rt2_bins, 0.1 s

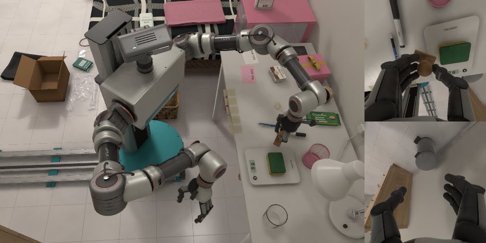R 498 -328 105, -4 -46 -89, 100 -9 0, 80, tips 0 -50 145, 23 48 146, 0 48 147, -23 48 146. L 654 147 130, 0 0 -100, 35 -94 0, 26, tips 0 22 145, 23 -19 146, 0 -22 147, -23 -19 146. Base. Camera 622 -603 1215, -28 44 -85, 83 56 2

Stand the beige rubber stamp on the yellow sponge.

0 128 128 128 128 128 128 93 128 128 128 128 128 128 128 128 128 128 128 128 132 119 130 128 128 135 210 128 128 128 128 128 128 128 128 128 128 128 128 128 128 128
